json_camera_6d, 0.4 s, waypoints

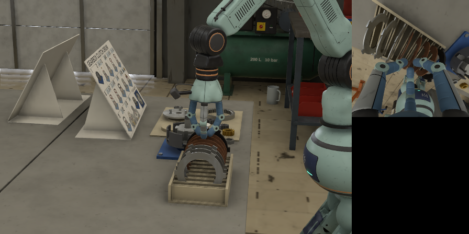R 78 40 1594, -2 96 29, 14 -28 95, 14, tips 0 -15 147, 13 8 146, -13 7 147. Base. Camera 644, 1 -96 -29
{"arm": {"position": [0.078, 0.040, 1.594], "rotation": [-0.989, -0.063, 0.132, 0.144, -0.284, 0.948], "gripper": 0.014, "thumb": [0.000, -0.015, 0.147], "index": [0.013, 0.008, 0.146], "middle": [-0.013, 0.007, 0.147]}, "base": [0.000, 0.000, 0.000]}

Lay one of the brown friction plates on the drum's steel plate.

{"arm": {"position": [0.080, 0.065, 1.603], "rotation": [-0.989, -0.071, 0.133, 0.148, -0.278, 0.949], "gripper": 0.015, "thumb": [0.000, -0.014, 0.147], "index": [0.013, 0.008, 0.146], "middle": [-0.013, 0.007, 0.147]}, "base": [0.000, 0.000, 0.000]}
